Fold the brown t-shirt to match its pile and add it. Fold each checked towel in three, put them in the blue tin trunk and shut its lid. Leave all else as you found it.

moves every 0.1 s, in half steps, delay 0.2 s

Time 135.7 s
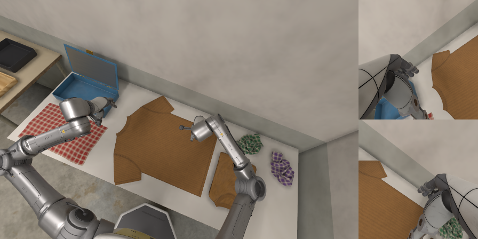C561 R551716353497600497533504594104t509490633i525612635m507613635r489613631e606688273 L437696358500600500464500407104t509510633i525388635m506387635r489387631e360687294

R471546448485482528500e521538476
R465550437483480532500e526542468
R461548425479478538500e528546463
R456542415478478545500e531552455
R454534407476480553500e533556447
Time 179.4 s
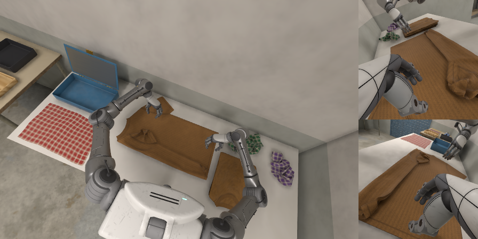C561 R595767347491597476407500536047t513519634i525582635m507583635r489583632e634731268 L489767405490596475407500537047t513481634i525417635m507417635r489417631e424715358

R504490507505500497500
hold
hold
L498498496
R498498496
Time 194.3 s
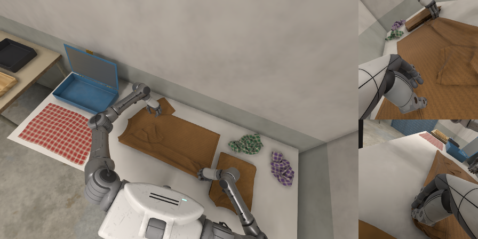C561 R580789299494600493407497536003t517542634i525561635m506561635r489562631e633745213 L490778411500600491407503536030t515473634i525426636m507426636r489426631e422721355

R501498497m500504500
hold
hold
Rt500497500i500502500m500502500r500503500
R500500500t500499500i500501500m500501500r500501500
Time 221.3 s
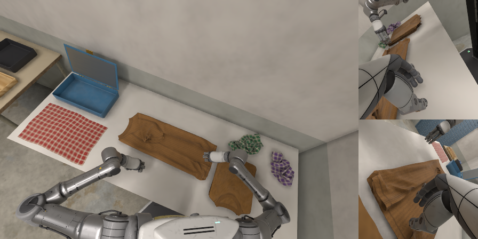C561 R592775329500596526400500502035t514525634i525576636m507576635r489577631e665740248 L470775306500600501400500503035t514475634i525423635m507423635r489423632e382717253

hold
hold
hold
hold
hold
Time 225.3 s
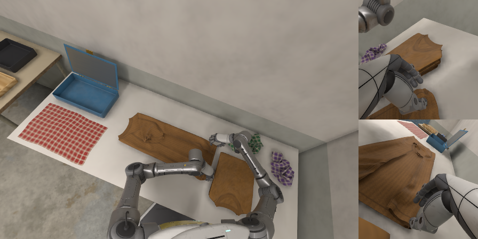C561 R605781358495600498407496536034t514526634i525576636m507576635r489576631e662738271 L580781301500600490407503535034t515474634i525424635m507424635r489424632e474749296

R499498498
L496498497
R496496497
hold
R497496499 L497498499
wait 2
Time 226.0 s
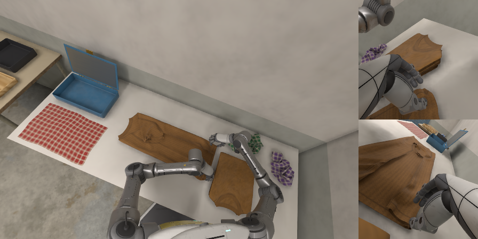C561 R605781358495600498407496536034t514526634i525576636m507576635r489576631e662738271 L579781301500600490407504535034t515474634i525424635m507424635r489424632e474749296

R495510498t500499500i500501500 L499510503t500501500m500499500r500499500
R492522497r500501500 L499522507i500499500
R494526497 L500526509
R494522497 L498522505
R496516497 L498518501
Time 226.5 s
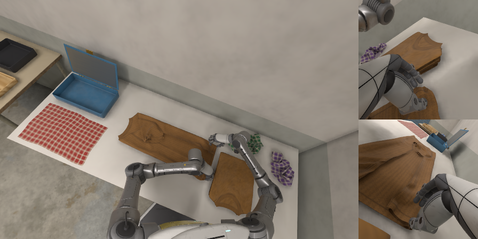C561 R604783358495600498407496536035t514525634i525576636m507576635r489576631e661739271 L579783302500600490407503535035t514475634i525424635m507424635r489423632e474749296

R496514497 L499514498
R499512498 L499512498
R499510498 L499510498
R499508498 L499508498
R498506496 L498506496
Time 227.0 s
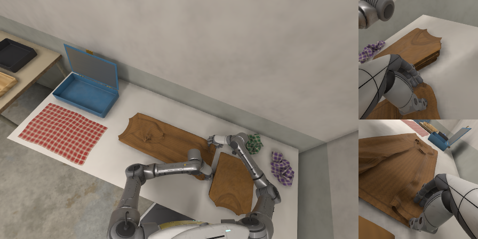C561 R604788358495600498407496536035t514525634i525576636m507576635r489577631e660741270 L580788303500600490407503535035t514475634i525423635m507423635r489423632e474750295

L496506497
hold
R497504499t500499500m500501501
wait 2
Ri500499500m500501500r500498500 L496504500t500498501i500502500m500502501r500502500
R495504498t500506499i500496499m500498499r500494500 L494504501t500496499m500501500r500505500
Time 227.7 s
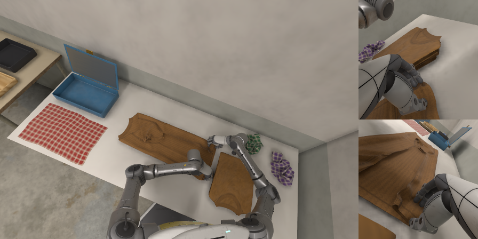C561 R604789358496600498407497536035t514525634i525577636m507576635r489577631e660742270 L580789303500600491407503535035t514475634i525423635m507423635r489423632e474751294

R491504500t501513497i499492498m500496499r500494500 L491504500t501488498i499507499m500503500r500506500
R491502500t502520495i499489497m500495499 L491506500t502481495i499511497m500506498r500505500
R493502499t501517495i499491498m500496499r500497500 L493504499t501482495i499510497
R493500499t500511497i499494499m500496499r500497500 L493504499t500487496i499507498m500506499r500503500
Rt499506499i500496500m500496500r500497500 L493502499t499493498i500504499
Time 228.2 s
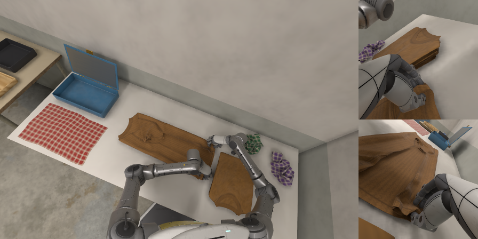C561 R603790358496600498407497536014t517539631i524567633m506571634r489571631e659742271 L579790304500600491407504535015t517461631i524432634m507427634r489429632e474751294

R496498500t499504499i500496499r500497500 L493502499t499495499i500504500r500502500
R496500500t499505499i500496499m500497500r500497500 L493502499t499495499i500505500m499504500r500503500
R496500500t499505499i500495499m500496500r500497500 L494502501t499494498
Rt499506499r500497500 Lt499493498i499506498m500505500r500503500
Rt499506498i499494499m500496500 L496502500t499493498i499506498r500503500
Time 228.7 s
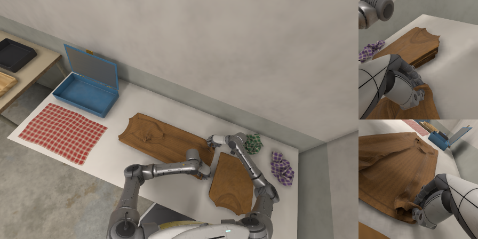C561 R602790358495600498407496536004t518545630i524563633m507567633r489566631e659742271 L578790304501600490407504535006t518456630i524435634m506431634r489432632e473751294

Rt500507497i499494498m500496499r500497500 Lt499493498i499506498m500504500
R497500499t500508497i499493498m500496499 Lt500493497i500507498r500503500
Rt500508497m500496499r500498500 L495502498t500492497m500504499
R497500499t500508497 Lt500492497r500503499
Rt500509497i499493498r500499500 L496502500t500492497i499507498
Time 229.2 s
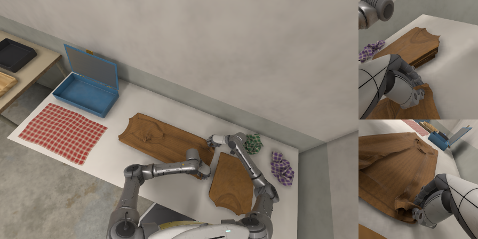C561 R602790358495600498407496536002t518545631i524562634m507565634r489562631e658742271 L578789304501600490407504535002t518454630i524437634m506435634r489436632e472751294

Rt500509497m499496499 L496502500t500492497
Rt500509497r500499500 Lt500492498
Rt500509497i499492498r500499500 Lt500491497m500503499r500502500
Rt500510497m500496499r500499500 Lt500491497i499508498m500504500
Rt500510496r500499500 Lt500491496r500502500
Rt500511496i500491497m500495499r500499500 Lt500491496r500502500
Rt500511496r500499500 Lt500490497i499509497m499505499r500503500
Rt500511496r500499500 Lt500489497
Rt500512496m500494498r500499500 Lt500489497
R499502498t500512496r500499500 Lt500488496i499510497r500502499
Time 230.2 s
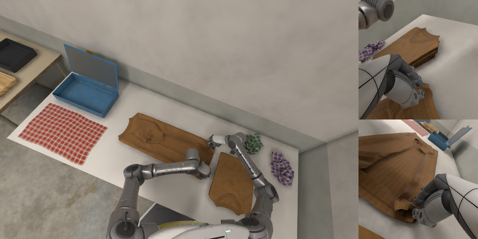C561 R601790359495600498407496536001t518545632i525561635m506563635r489559631e658742271 L577789304501600490407504535001t518455631i525438635m506437634r489439632e472751294

R497498499t500512496i498491497 L494502501t500488495m500505498r500503499
R491490500t501512496r500499500 L489492501t500488495m500506498
R488482502t501512495i498490496 L484484504t501488495
R484476504t501512495m500494498r500499500 L484480504t501488495i498510496
R484476504t501512495i499489496 L484476504t501487495
R486476503t501512495 L486476503t501487495r500502500e493496504
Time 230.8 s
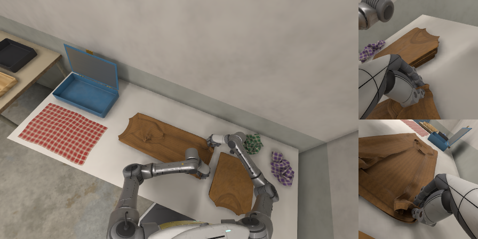C561 R600788359495600498407496536001t518546632i525562635m506563635r489558631e658742272 L576788304500600490407504535000t518454632i525438635m506437635r489441632e471750295

R486476503t501513495 L486476503t501487495i498510496
R486474503t501513495 L486476503t501487495m500506498
R488478502t501513495r500499500 L488480502t501487495
Rt501513495m500493497 L491490500t501487495i499511496
R497496499t501513495 Lt501487495
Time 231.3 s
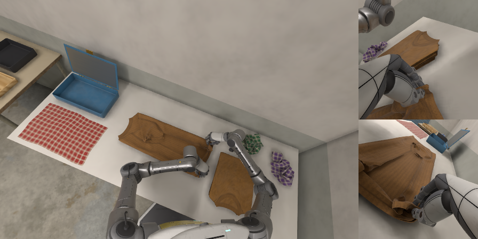C561 R596782360495600498407496536000t518545632i525561635m507563636r489557631e658741275 L572782306500600490407504535000t518454632i524438635m506437635r489442632e468748296

Rt501513495 L499498498t501487495
Rt501513495 Lt501486495
Rt501513495 Lt501486494
Rt501513495 Lt501486494m500506497
R484484504499500498500t501513495 L486486503t501486494r500502499
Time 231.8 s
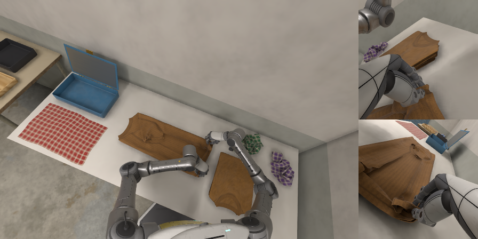C561 R596781361495600498407496536000t518545632i525561635m507562635r489556631e657740276 L571781306500600490407503535000t518454632i525439635m506437635r489442632e467748297

R465462511498500496500t501513495 L468466508502500499500t501486495
R451448519499500494500t501513495e472490546 L455454512501500497500t501486495
R448446520499500494500t501513495 L449450515t501486495
R448446520499500494500t501513495 L449450515501502497500t501486494
R451446519499500494500t501513495 L451450514500500496500t501486494m499507497
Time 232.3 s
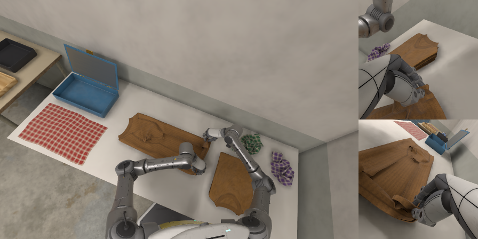C561 R589773364498600497407500536000t518545632i525561635m507562635r489556631e654739281 L565774308501600491407504535000t518454633i525438635m507438635r488442632e462746298

R451448519499500494500t501513495 L453452513t501486494
R448448518499500494500t501513495 L451454514499500498500t501486494
R448448520499500494500t501513495 L449454515501502497500t501486494
R445450520499498494500t501513495 L447452516500500496500t501486494
R448450520499500494500t501513495 L449452515500500496500t501486494
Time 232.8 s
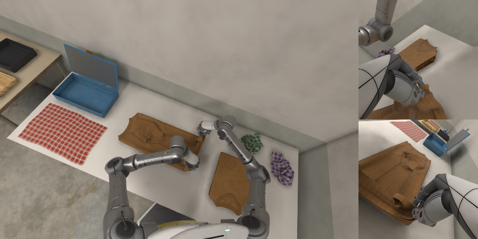C561 R576760369504600496407505536000t518545632i525561635m507562635r489556631e646733295 L552761313504600492407507536000t518454633i525438635m506438635r488443631e451740300

R447450519499500494500t501513495 L449454515500500496500t501486495
R447452519499500494500t501513495 L449456515498500496500t501486495
R447452519499500494500t501513495 L447456516498500496500t501486495
R448452520499500494500t501513495 L447456516500500496500t501486494
R446452521499500494500t501513495 L447456516499500494500t501486494i498512496
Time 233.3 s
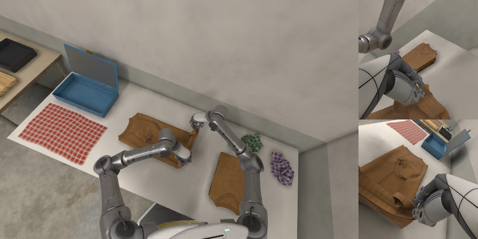C561 R562747375510599494407512536000t518545632i525561635m507562635r489556631e635725308 L539749318509599491407511536000t518454633i525438635m506438635r488443631e439733300

R445454520499500494500t501513495 L448456518499500494500t501486494e468484490
R447456519499500494500t501513495 L447458519499500494500t501486494
R447456519501500493500t501514495 L446458517499500494500t501485494
R446456521501500493500t501514495 L447458516499500494500t501485494
R446456521499500494500t501514494 L447460516499500494500t501485494r500502500
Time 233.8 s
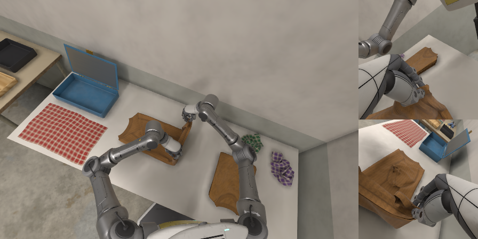C561 R548735381516598492408518536000t518545632i525561635m507562635r489556631e621714318 L525738323515599491408517535000t518455633i525439636m506438635r488443631e429727297

R445458520499500494500t501514494i498489496 L447460519500500491500t501485494
R445458520499498494500t501514494m499493497 L447460519500500491500t501485494
R445458520499498494500t501514495 L446460517498498492500t501485494
R460468514500500496500t501514495 L459470512t501485494
Rt501514494 L482484505499500498500t501485494
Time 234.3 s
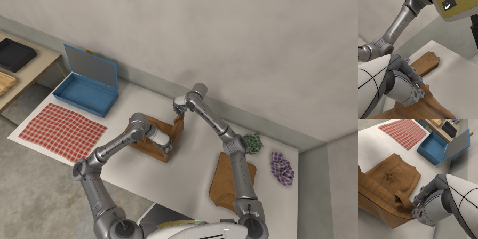C561 R533724387523597491409524534000t518545632i525561635m507562635r489556631e604701326 L510727328522597491410524535000t518455633i525439636m506438635r488443632e419722293

R502496499t501514494r500499500 Lt501485494
Rt501514494 Lt501485494
Rt501514494 Lt501485494
Rt501514494 Lt501485494
Rt501514494 L501500497t501485494
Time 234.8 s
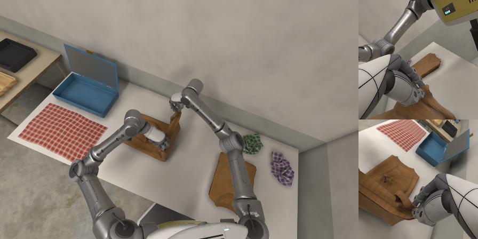C561 R530722389524597491410526535000t518545632i525561635m506562636r489556631e597696327 L507724329524597491410526535000t518455633i525439636m506438635r488444632e417720292

R503498496t501514494 L503500496t501485494
R504498495t501514494 Lt501485494
Rt501514494 Lt501485494
Rt501514494 Lt501485494
Rt501514494 Lt501485494
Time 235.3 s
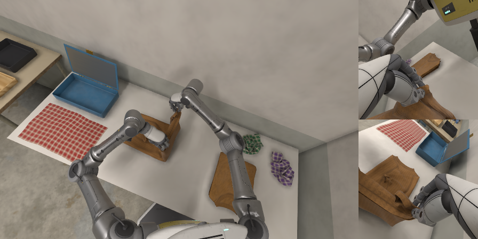C561 R529722389524597491410526535000t518545632i525561635m506562635r489555631e597696327 L506724329524597491410526534000t518455633i525439636m506438635r488444632e417720292

Rt501514494 Lt501485494
Rt501514494 Lt501485494
R504498495t501515495 L504498498t501485494
Rt501515495 L505498497t501485494 B501501500
R507498496t501515494 L506498495t501485494 B501502500
R507498496t501515494m500493497 L508498494t501485494 B501503500
R509498495t501515494 L508498494t501485494 B501504500
R512498492t501514494 L511498494t501485494 B502505500
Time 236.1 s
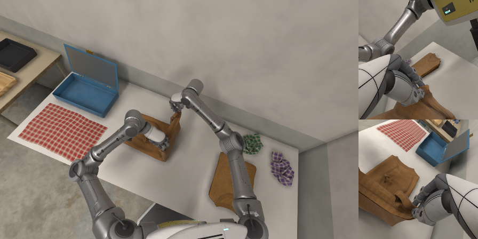C561 R530722389524597491410526535000t518545633i525561635m506562636r489555631e597697327 L507725329524597491410526535000t518455633i525439636m506438635r488444632e417720292

R512498492t501514494 L512498494t501485494 B502505500
R512498494t501514494 L514498493t501485494 B503505500
R514498493t501515494i498489496 L514498493t501485494 B503506500
R518498491t501515494 L516498492t501485494 B503507500
R518498491t501515494 L517498489t501485494 B503508500
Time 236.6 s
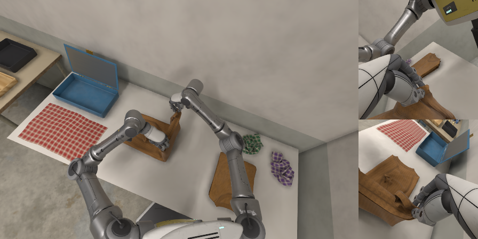C561 R530722389524597491410526535000t518545633i525561635m507562636r489555631e598698328 L507724329524597491410526534000t518455633i525439636m506438635r488444632e415720294

R519498488t501515494 L519498488t501485494 B504508500
R519498488t501515494 L520498490t501485494 B504509500
R522498491t501515494 L520498492t501485494 B505510500
R522498491t501515494 L521498489t501485494 B505510500
R521498489t501515494 L523498488t501485494 B505510500
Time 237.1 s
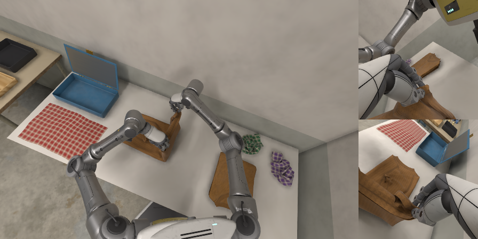C561 R530722388524597491410526535000t518545633i526561635m507562636r489555631e598699329 L507725329524597491410526535000t518455633i525439636m506438635r488444632e413721297

R525498487t501515494 L525498487t501485494 B505511500
R527496486t501515494 L527498486t501485494 B505512500
R527498486t501515494 L525498487t501485494 B505512500
R527498486t501515494 L525498487t501485494 B506513500
R528498485t501515494 L527498486t501485494 B506514500
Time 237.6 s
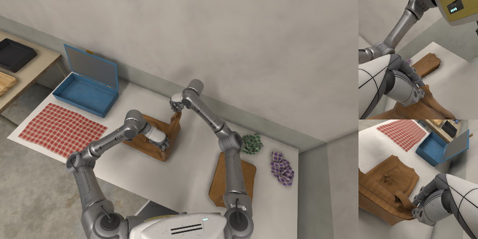C561 R530722388524597491410525535000t518545633i526561635m507562636r489555631e598701330 L507725329524597490410526535000t518455633i525439636m506438635r488444632e410722302

R527498486t501515494 L528498485t501485494 B506514500
R527500486t501515494 L528498485t501485494 B506514500
R530498484t501515494 L530498484t501485494 B507514500
R532498483t501515494 L532498483t501485494 B507514500
R533498485t501515494 L530498484t501485494 B507515500
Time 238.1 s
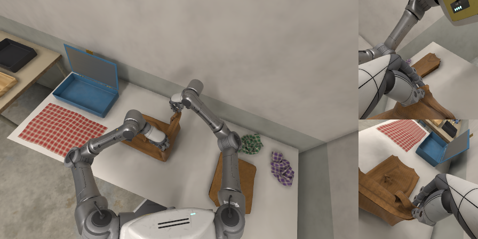C561 R530722388524597491410526535000t518545633i526561635m507562636r489555631e598703331 L507724329524597491410526535000t518455633i525439636m506438635r488444632e407723307

R533498485t501515494 L530498484t501485494 B507516500
R530496484499500498500t501515494 L530498484t501485494 B507516500
R530498484t501515494 L532498483t501485494 B507515500
R532498483t501515494 L534498483t501485494 B507516500
R534498483t501515494 L534498483t501485494 B507516500
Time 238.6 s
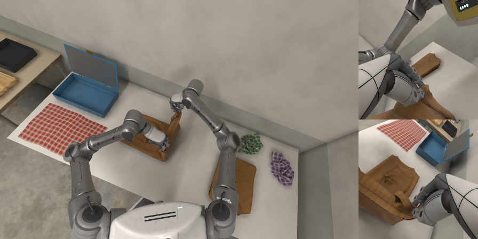C561 R530722388524597491410526535000t518545633i526561635m507562636r489555631e597705332 L507724329524597490410526534000t518455633i525439636m506438635r488444632e404724314

R532498483t501515494 L532498483t501485494 B508516500
R532498483t501515494 L532498483t501485494 B508516500
R533498485t501515494 L532498483t501485494 B507516500
R532498483t501515494 L532498483t501485494 B507516500
R531498482t501515494 L531498482t501485494 B508516500
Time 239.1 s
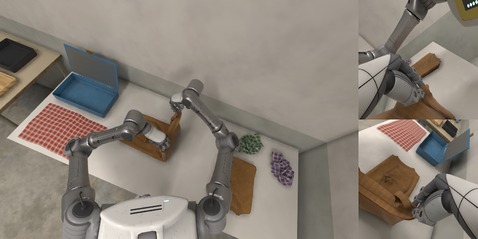C561 R530722388524597491410526535000t518545633i526561635m507562636r489555631e596707332 L507724329524597491410526535000t518455633i525439636m506438635r488444632e402724320

R532498483t501515494 L532498483t501485494 B508517500
R531498486t501515494 L530500484t501485494 B507517500
R530498484t501515494 L530498484t501485494 B507516500
R531496482t501515494 L531496482t501485494 B507515500
R532498483t501515494 L531498482t501485494 B507515500
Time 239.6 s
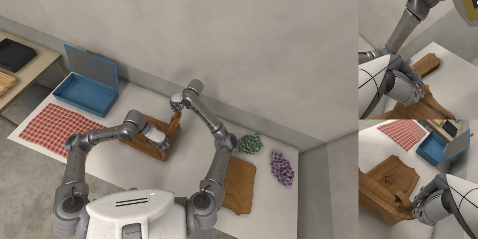C561 R530722388524597491410526535000t518545633i526561635m507562636r489555631e594708331 L507725329524597490410526534000t518455633i525439636m506438635r488444632e400725327

R531498486t501515494 L530500484t501485494 B507516500
R528498485t501515494 L528498485t501485494 B507516500
R526498484t501515494 L527498486t501485494 B507515500
R528498484t501515494 L528498484t501485494 B507514500
R528498485t501515494 L528498484t501485494 B506514500
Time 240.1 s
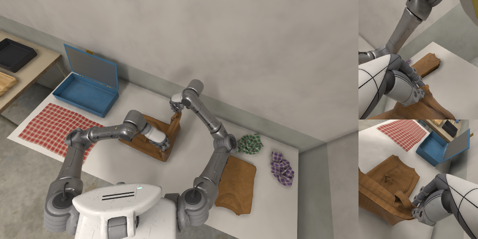C561 R530722388524597491410526535000t518545633i526561635m507562636r489555631e593708330 L507724329524597490410526535000t518455633i525439636m506438635r488444632e399725333

R528498485t501515494 L528498485t501485494 B506514500
R524498485t501515494 L525498487t501485494 B506513500
R522496486t501515494 L522498486t501485494 B506513500
R523498488t501515494 L522498486t501485494e525508501 B506513500
R523498488t501515494 L522498486t501485494 B506512500
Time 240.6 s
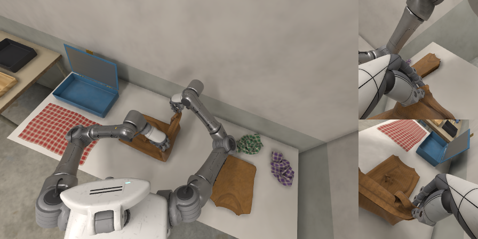C561 R530722388524597491410526535000t518545633i526561635m507562636r489555631e591708329 L507724328524597490410526535000t518455633i525439636m506438635r488444632e398725338

R520498487t501515494 L520498487t501485494 B505511500
R519498488t501515494 L520498487t501485494 B505511500
R519498488t501515494 L518498486t501485494 B505510500
R517496489t501515494 L515498490t501485494 B504510500
R515498490t501515494 L516498492t501485494 B504509500
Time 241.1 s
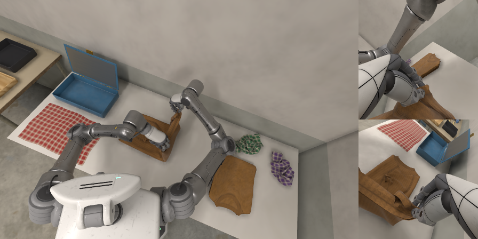C561 R530722388524597491410526535000t518545633i526561635m507562636r489555631e590708328 L507724328524597490410526535000t518455633i525439636m506438635r488444632e398726341

R515498490t501515494 L515498490t501485494 B504509500
R515498490t501515494 L513498491t501485494 B504508500
R514498493t501515494e503506494 L513498491t501485494 B503507500
R510496493t501515494 L511498490t501485494 B503506500
R510496493t501515494 L509498491t501485494 B503506500
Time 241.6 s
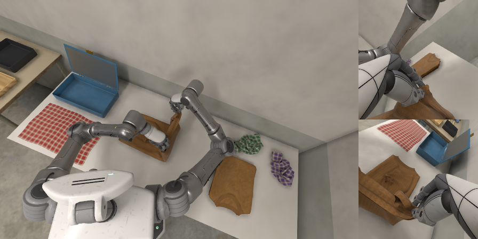C561 R530722388524597490410526535000t518545633i526561635m507562636r489555631e588708327 L507724329524597490410526534000t518455633i525439636m506438635r488444632e398726343

R508498494t501515494 L508498494t501485494 B502506500
R505498493t501515494 L506498495t501485494 B502505500
R503498494t501515494 L505498493t501485494 B502504500
R504498495t501515494 L505498493t501485494 B502503500
R504498495t501515494 Lt501485494
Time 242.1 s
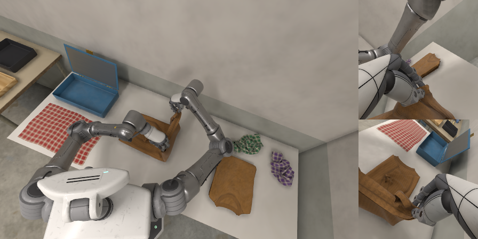C561 R530722388524597491410526535000t518545633i526561635m507562636r489555631e586709326 L507724328524597491410526535000t518455633i525439636m506438635r488444632e398726345

Rt501515494 L501498497t501485494 B500501500
R500496496t501515494 L500498496t501485494
Rt501515494 Lt501485494
Rt501515494 Lt501485494
Rt501515494 Lt501485494
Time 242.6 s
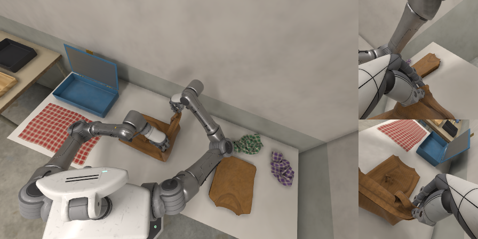C561 R530722388524597490410526535000t518545633i526561635m507562636r489555631e586709326 L507724328524597491410526535000t518455633i525439636m506438635r488444632e398726345

Rt501515494 Lt501485494
Rt501515494 Lt501485494
Rt501515494 Lt501485494
Rt501515494 Lt501485494
Rt501515494 Lt501485494
Rt501515494 Lt501485494
Rt501515494 Lt501485494
Rt501515494 Lt501485494
R491502500t501515494 L491502500t501485494
R471516508498500496500t501515494e492484515 L471516508498500496500t501485494
R451528519498500492500t501515494e479484529 L453530518498500492500t501485494
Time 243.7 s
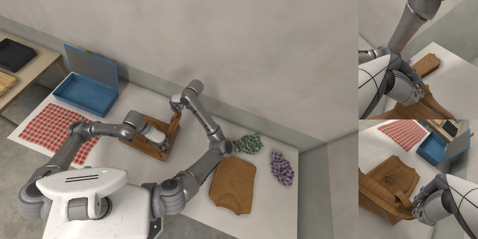C561 R530722388524597490410526535000t518545633i526561635m507562636r489555631e586709326 L507724328524597491410526534000t518455633i525439636m506438635r488444632e398726345

R441534521498500492500t501515494 L442534523497500490500t501485494
R439538522498500492500t501515494 L442536523496500493500t501485494
R446538521498500492500t501515494 L448536520496500493500t501485494
R447538519498500492500t501515494 L448538518498500492500t501485494
R447538519498500492500t501515494 L448538518498500492500t501485494
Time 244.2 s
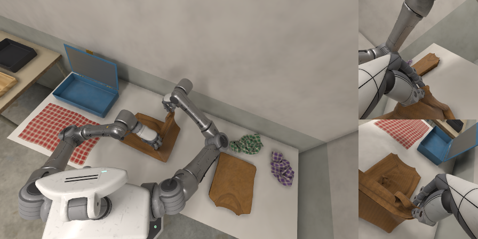C561 R519729393530595488412532534000t518545633i526561635m507562636r489555631e579708333 L496732333530595489411532534000t518455633i525439636m506438635r488444632e384733339

R445540520498500492500t501515494 L448538520496500493500t501485494
R445540520499498494500t501515494 L449540519496502493500t501485494
R447540519499498494500t501515494 L449540519498500492500t501485494
R448540518498500492500t501515494 L451542519498500492500t501485494
R450542517498500492500t501515494 L451542519496500493500t501485494
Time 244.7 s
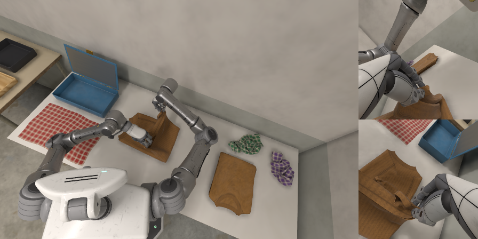C561 R505741398537592485414539533000t518545633i526561635m507562636r489555631e567712341 L483742339537592486414539533000t518455633i525439636m506438635r488444632e369740330

R451544519498500492500t501515494 L453542518496500493500t501485494
R451544519498500492500t501515494 L453544518496500493500t501485494
R451546519500500491500t501515494 L456544518496500493500t501485494
R452546516500500491500t501515494 L456544518498500492500t501485494
R452546516498500492500t501515494 L455546517498500492500t501485494
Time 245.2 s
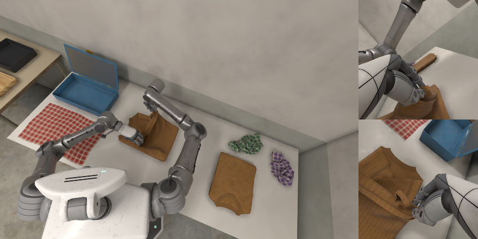C561 R492752404544588482418547532000t518545633i526561635m507562636r489555631e552715347 L471754344544588483417547532000t518455633i525439636m506438635r488444632e358745319

R455548517498498492500t501515494 L456546516496500493500t501485494
R455550517498498492500t501515494 L456548516496500493500t501485494
R455550517498500492500t501515494 L457548518496500493500t501485494
R454552515498500492500t501515494 L459550517496500493500t501485494
R456552516498500492500t501515494 L461548516498500492500t501485494
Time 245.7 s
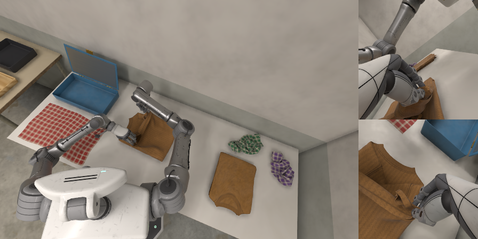C561 R480766409551584480422555530000t518545633i526561635m507562636r489555631e535717351 L459766349551584481421554530000t518455633i525439636m506438635r488444632e353749310

R458552515498500492500t501515494 L461550516498500492500t501485494
R463546512501498493500t501515494 L466544513496500493500t501485494
R479526507t501515494 L481526507t501485494
R496506500502500499500t501515494 Lt501485494
Rt501515494 Lt501485494
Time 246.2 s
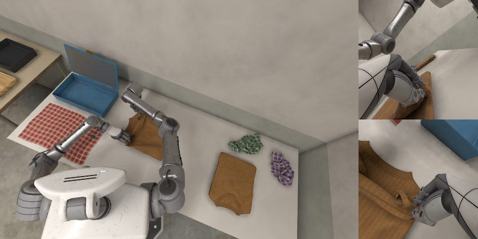C561 R469779413557579477426562528000t518545633i526561635m507562636r489555631e515718353 L449779354557579478426561528000t518455633i525439636m506438635r488444632e352752305

Rt501515494 Lt501485494
Rt501515494 L501498497502500499500t501485494
Rt501515494 Lt501485494
Rt501515494 Lt501485494
Rt501515494 Lt501485494
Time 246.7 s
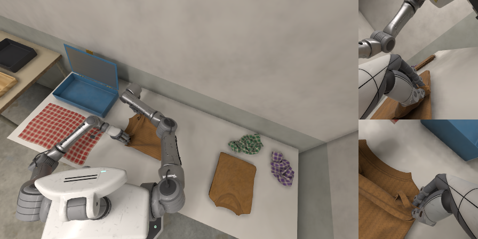C561 R468781414558579478427562529000t518545633i526561635m507562636r489555631e513718353 L448781354557579478426561528000t518455633i525439636m506438635r488444632e352752305

R496506500498500496500t501515494 L496504500497500495500t501485494
R488516502494500489500t501515494 L485514506494500489500t501485494
R486512503496500488500t501512495i498491496r500501500 L483516506496500488500t501488495i499510496m500506498r500500499
R491504500t500504499i498496499m500497499r500504500 L490510503t500496499i499505498m500503499r500497500
Rt499495501i499501500m500501499r500507500 Lt499505501i500499499m500499499r500493500
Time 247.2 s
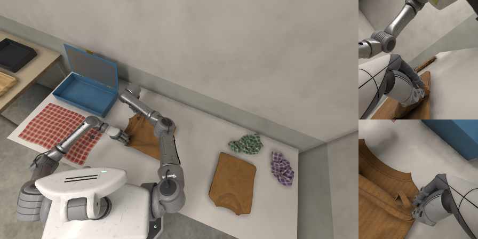C561 R467782414560576476429565527000t518545633i526561635m507562636r489555631e507717353 L447782355561576477429565527000t518455633i525439636m506438635r488444632e353753304

R503496496500498500500t499495501m500500499 L501500497t499506502i500499500m500501500r500495500
Rt498491501i500505500m500504500r500507500 Lt498509501i500495500m501497500r500494500
Rt499493501 Lt499508501r500496500
R501498497t499496500 Lt499504500m500497500
Rt500499500i500501500 Lt500500499i500500501m500499500
